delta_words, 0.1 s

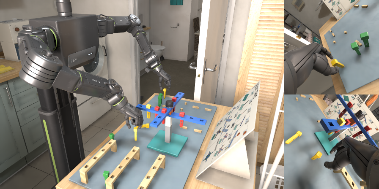R -41 534 816, -1 100 0, 100 1 -8, 18, tips 13 18 104, 13 61 106, 5 36 63, -9 33 56, -18 33 50. L 131 560 1272, 0 100 0, -91 0 41, 18, tips 13 -18 104, 13 -61 105, 5 -36 62, -8 -34 56, -18 -33 50. Base. Camera 1476, -1 43 91, 100 2 0

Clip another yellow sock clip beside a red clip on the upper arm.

R right 2 down 7 away 5 ccw 1 close 1t500500500i500500500m500500500r500500500l500500500 L right 0 close 1t500500500i500500500l500500500 B500500500
